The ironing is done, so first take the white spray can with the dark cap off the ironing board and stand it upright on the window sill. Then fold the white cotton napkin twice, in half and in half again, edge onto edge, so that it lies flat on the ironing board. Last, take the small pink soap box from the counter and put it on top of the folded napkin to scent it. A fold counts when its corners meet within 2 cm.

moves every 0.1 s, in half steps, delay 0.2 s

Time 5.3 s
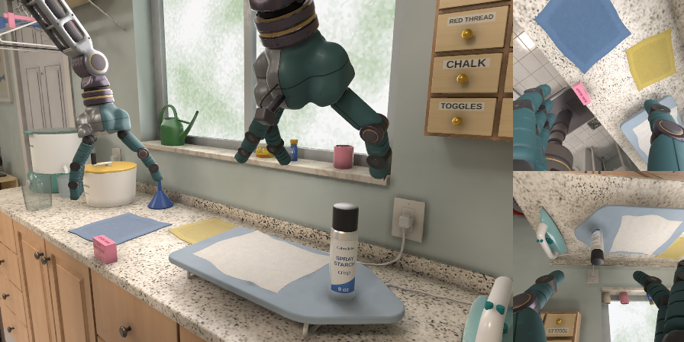C512 R531529409533583545420499561155t500408732i537664707m500591734r463664707e443381311 L393565521513599504595486528202t500620732i537383734m500383735r463383735e333393463

R500506497501500498500t500501500 L498502496
R498506499502500497500t500506501i500498501m500487501r500498501 L497502498500498500500
R498506499t500502500i500500499m500500501r500500499 L497500498
R498506499501498498500i500503497m500503500r500503497 L497500498
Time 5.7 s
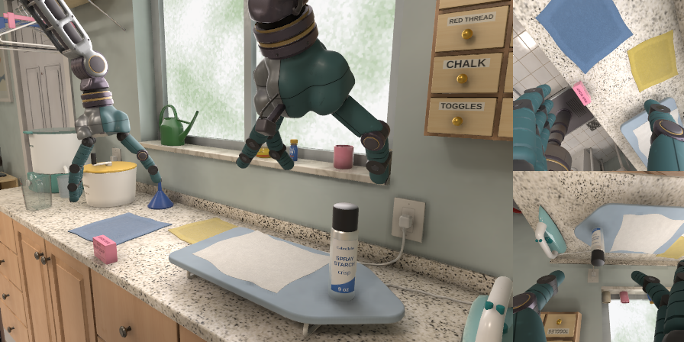C512 R531531409534582546420500561150t500408732i537664707m500587734r463664707e444382312 L392566521512599504595487529202t500620732i537383734m500383735r463383735e334393463

R500506497503498500500i500504497r500504497 L497502498500498500500
R501506496503500500500 L497502498
R500508497504500498500i500505496r500505496 L497502498
R499508502 L495502497500498500500
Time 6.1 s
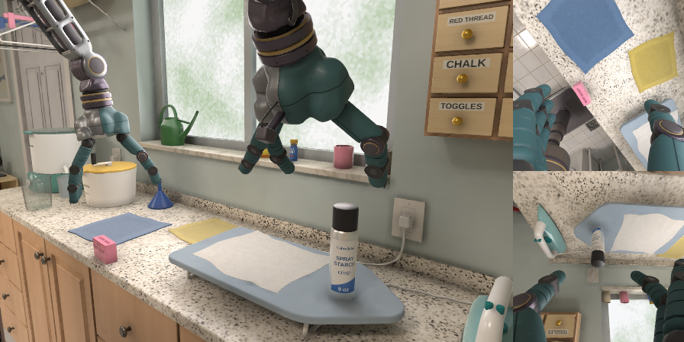C512 R531533409535581547420500560149t500410732i537661710m500587735r463661710e446382312 L392567520513599504594487531202t500620732i537383734m500383735r463383735e334393463

R500508497 L494502498
R498506499503500500500 L497502498501498498500
R500506497502500497500t500503500m500497500 L497502498
R502516494502500497500t500506501i500499500m500491501r500499500e533516484
